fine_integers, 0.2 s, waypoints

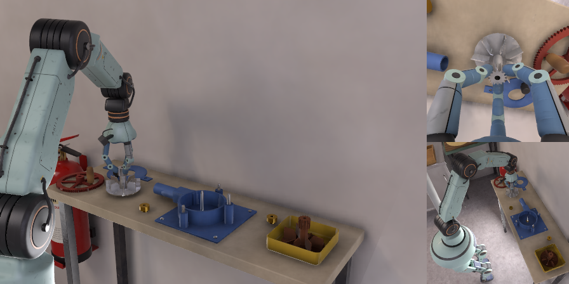R 479 219 77, 0 0 -100, 26 96 0, 18, tips 0 -17 146, 14 8 146, -15 9 146. Base. Camera -453 -739 606, 78 53 -32, 56 -83 0
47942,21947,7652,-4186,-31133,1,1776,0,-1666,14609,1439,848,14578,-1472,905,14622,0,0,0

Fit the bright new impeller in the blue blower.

48008,20225,10813,-4190,-31131,1,312,0,18,13775,-539,-311,13277,615,-296,13297,-17,-21,0
